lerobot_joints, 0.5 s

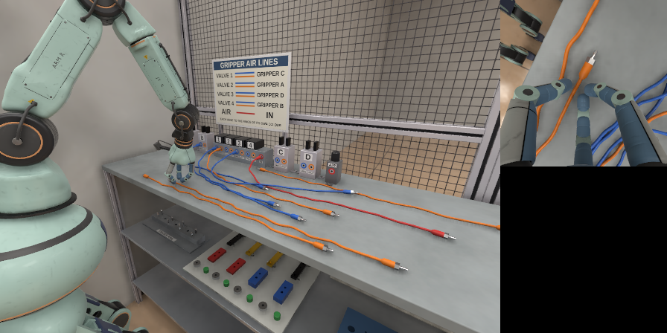R joints 19 22 127 41 36 -57, 357 -34 27, 4 36 -93, 100 2 5, 15, tips 0 -27 147, 9 5 146, -9 5 147. Torso joints 286. Base. Camera -127 -748 366, 74 58 -34, 61 -79 -2
{"j1.pos": 18.8, "j2.pos": 22.3, "j3.pos": 127.0, "j4.pos": 41.4, "j5.pos": 36.2, "j6.pos": -56.6, "grip.pos": 11, "thumb_x.pos": 0.0, "thumb_y.pos": -26.7, "thumb_z.pos": 146.5, "index_x.pos": 8.6, "index_y.pos": 4.8, "index_z.pos": 146.4, "middle_x.pos": -8.8, "middle_y.pos": 4.6, "middle_z.pos": 146.7, "t1.pos": 286.3, "forward.pos": 0.0, "left.pos": 0.0, "turn_left.pos": 0.0}

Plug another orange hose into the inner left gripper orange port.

{"j1.pos": 18.1, "j2.pos": 24.2, "j3.pos": 127.4, "j4.pos": 43.1, "j5.pos": 33.4, "j6.pos": -58.2, "grip.pos": 11, "thumb_x.pos": 0.0, "thumb_y.pos": -26.5, "thumb_z.pos": 147.6, "index_x.pos": 8.3, "index_y.pos": 4.6, "index_z.pos": 146.3, "middle_x.pos": -10.9, "middle_y.pos": 5.6, "middle_z.pos": 147.7, "t1.pos": 286.1, "forward.pos": -0.1, "left.pos": -0.1, "turn_left.pos": 0.0}
